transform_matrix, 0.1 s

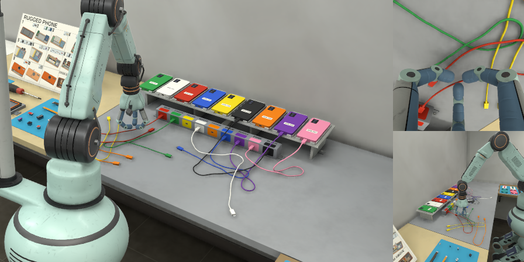R 422 141 38, -1 0 -100, 2 100 0, 14, tips 0 -16 132, 13 8 131, -13 7 131. Base. Camera -874 -842 1019, 74 41 -53, 48 -87 0
matrix: -1.000 0.023 -0.007 0.422 0.023 1.000 -0.003 0.141 0.007 -0.003 -1.000 0.038; gripper: 0.014; thumb: 0.000 -0.016 0.132; index: 0.013 0.008 0.131; middle: -0.013 0.007 0.131
base: 0.000 0.000 0.000

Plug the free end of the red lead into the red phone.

matrix: -1.000 0.023 -0.006 0.454 0.023 1.000 -0.004 0.129 0.006 -0.004 -1.000 0.047; thumb: 0.000 -0.016 0.133; index: 0.013 0.008 0.132; middle: -0.013 0.008 0.132
